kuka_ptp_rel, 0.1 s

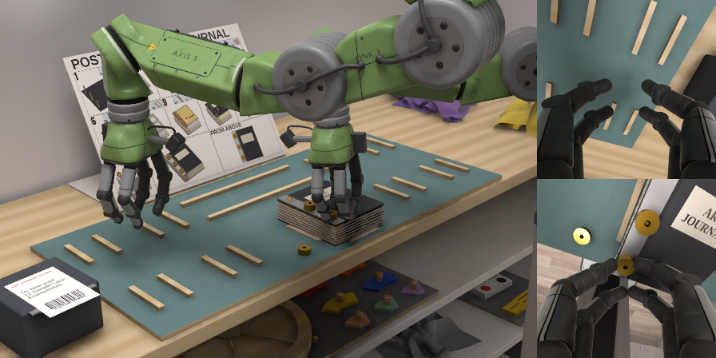R joints -42 -22 57 63 135 131 -118, 330 40 66, -10 -4 -99, 40 -92 0, 16, tips 18 -16 147, 18 16 146, -18 9 144, -18 -6 144. L joints 18 -16 72 42 41 -120 -49, 481 329 110, 0 0 -100, -32 95 0, 32, tips 18 24 147, 18 -24 146, -18 -24 147, -18 24 146. Torso joints 778. Base. Camera -496 939 626, 69 -62 -38, -67 -74 -2

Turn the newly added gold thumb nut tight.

R: GRIP(0.0)
R: SET_thumb({thumb_x 0.0, thumb_y 2.9, thumb_z -2.2})
R: SET_index({index_x 0.0, index_y -3.9, index_z -3.3})
R: SET_middle({middle_x 0.0, middle_y -3.0, middle_z -2.1})
R: SET_ring({ring_x 0.0, ring_y 2.9, ring_z -2.0})
